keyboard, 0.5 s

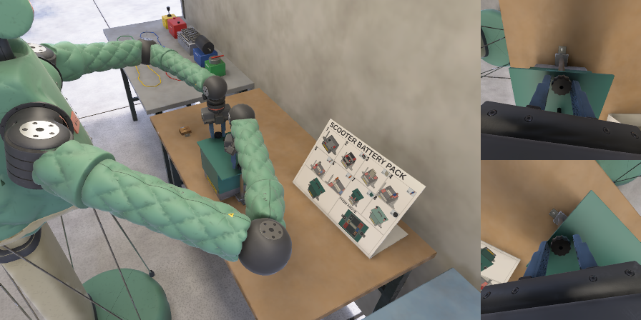R -3 844 937, -1 100 0, -98 -1 19, 41. L -97 843 1125, 0 100 0, 95 1 30, 33. Base. Camera 1018, -1 66 75, 100 1 0

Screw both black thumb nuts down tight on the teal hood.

R> e42 x21 L> e42 x14
